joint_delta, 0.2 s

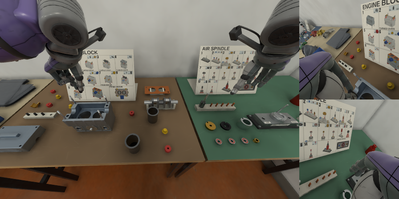R joints 155 65 -112 121 72 -105 108, 469 -335 1044, 0 0 -100, 50 -87 0, 96, tips 15 -12 123, 21 106 124, 4 106 125, -12 107 122. L joints 147 49 -104 119 81 -115 131, 465 254 1042, -1 3 -100, -35 -93 -3, 0, tips 15 -38 124, 16 -58 125, 7 -45 63, -10 -43 56. Torso joints 380. Base. Head 0 45. Camera 183 0 1262, 71 0 -71, 0 -100 0

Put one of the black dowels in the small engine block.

R499501499500499501500500t500500500i500500500m500500500r500500500 L498414447435556516620500t501488496i502513495m500499500r500500500 E500499
